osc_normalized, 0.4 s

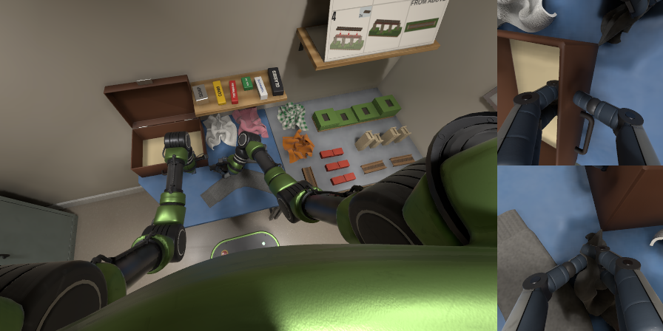R 494 29 34, 21 63 -75, 98 -14 16, 0, tips 0 1 141, 12 10 148, -12 12 148. L 544 141 72, 40 0 -92, -92 1 -40, 0, tips 0 0 137, 12 -13 147, -12 -14 147. Base. Camera 92 -14 938, 40 -10 -91, -24 -97 0

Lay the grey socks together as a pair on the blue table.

[0.015, 0.014, -0.013, 0.000, 0.000, 0.000, 0.90, 0.000, -0.200, 0.096, 0.000, 0.168, 0.075, 0.000, 0.167, 0.075, -0.002, -0.002, 0.003, 0.000, 0.000, 0.000, 1.00, 0.000, 0.052, 0.040, 0.000, -0.056, 0.028, 0.000, -0.058, 0.033, -0.001, -0.001, -0.001]
